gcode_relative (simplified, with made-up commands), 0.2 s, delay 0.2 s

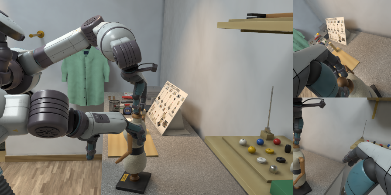R 680 -446 323, 9 52 -85, 88 35 31, 119, tips 21 -14 152, 30 130 154, 6 130 155. L 714 -112 339, -1 0 -100, -14 -99 0, 23, tips 22 -35 153, 34 -78 154, 9 -79 154. Base. Camera 804 -1164 660, -5 97 -25, 100 7 5

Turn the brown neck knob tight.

T2 G91 G1 X-0.5 Y0.2 Z-0.7 A0.1 B-0.2 C-22.7 S8.3
